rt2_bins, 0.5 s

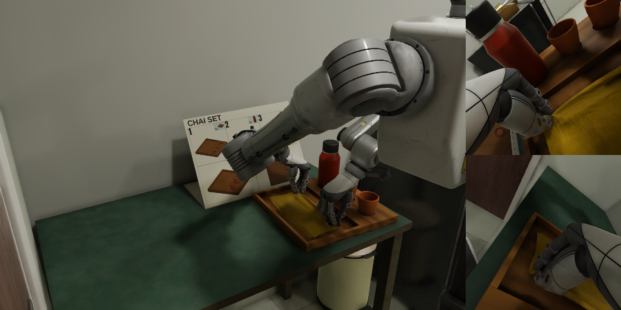R 362 -71 31, 0 0 -100, 25 97 0, 1, tips 17 42 134, 26 59 136, 6 60 135, -12 61 132. L 571 -113 31, 0 0 -100, 20 98 0, 2, tips 17 -43 134, 25 -60 137, 7 -63 135, -11 -61 132. Base. Camera -333 789 722, 75 -52 -40, -58 -82 -2

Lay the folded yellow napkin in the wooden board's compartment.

0 126 128 168 128 128 128 190 127 125 128 128 134 128 128 130 128 128 132 128 130 127 168 128 128 128 190 128 132 128 128 126 126 128 126 128 128 124 127 128 128 128
